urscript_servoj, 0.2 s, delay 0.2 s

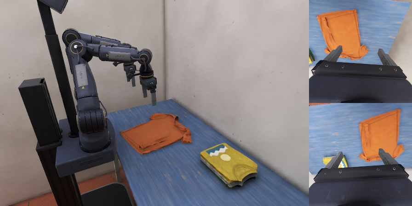R joints -86 53 -108 107 33 82 -29, 366 -166 352, 5 0 -100, 0 100 0, 110. L joints -92 25 -88 106 4 71 2, 368 164 352, 5 0 -100, 1 100 0, 110. Torso joints 573. Base. Camera 45 -986 731, 36 84 -42, 91 -41 -4
servoj([-1.4944, 0.9231, -1.8934, 1.8643, 0.5823, 1.4245, -0.5006]) # right
rq_move(0) # right
servoj([-1.6049, 0.4281, -1.5402, 1.8562, 0.0752, 1.2443, 0.0358]) # left
rq_move(0) # left
set_torso([0.573])
set_base([0.000, 0.000, 0.0000])

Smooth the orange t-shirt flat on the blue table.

servoj([-1.4553, 0.9118, -1.8443, 1.8399, 0.5853, 1.4063, -0.5294]) # right
rq_move(93) # right
servoj([-1.6026, 0.4286, -1.5390, 1.8545, 0.0760, 1.2458, 0.0350]) # left
set_base([0.000, 0.000, 0.0001])
